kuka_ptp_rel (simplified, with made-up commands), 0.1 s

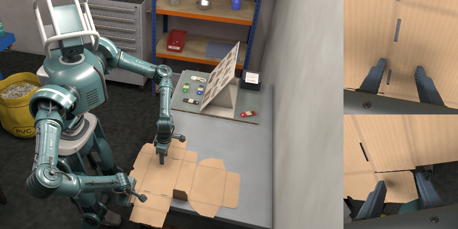R joints 85 69 -124 114 92 -40 39, 340 -248 13, 0 39 -92, -2 -92 -39, 50. L joints 71 14 -98 88 71 -77 75, 420 8 15, 0 0 -100, -3 -100 0, 49. Torso joints 484. Base. Camera 673 -1051 1174, -16 76 -63, 97 23 3

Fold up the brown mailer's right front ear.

R: PTP_REL {A1 0.66, A2 0.40, A3 0.50, A4 1.17, A5 -0.17, A6 -0.48, A7 0.81}
L: PTP_REL {A1 -0.02, A2 0.17, A3 0.02, A4 0.10, A5 0.00, A6 0.08, A7 -0.07}
L: GRIP(46.8)
